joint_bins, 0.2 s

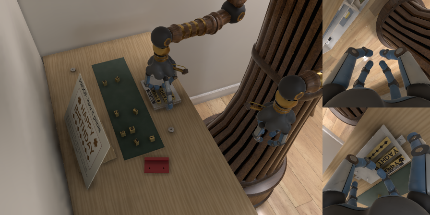R joints -30 -12 17 114 4 -102 17, 440 -186 857, 1 0 -100, 100 -7 1, 10, tips 0 -14 164, 116 0 177, 0 16 164, -116 0 177. L joints -5 -50 1 137 1 -87 94, 177 240 874, 0 0 -100, -1 -100 0, 34, tips 0 27 179, 27 0 179, 0 -27 178, -27 0 179. Torso joints 558. Base. Camera 826 638 1844, -27 -57 -78, -91 42 0

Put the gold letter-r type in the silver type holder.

128 128 127 126 128 130 128 0 128 128 128 128 128 128 128 128 128 128 128 128 128 128 128 128 128 128 128 45 128 128 128 128 128 128 128 128 128 128 128 128 128 128 128 128
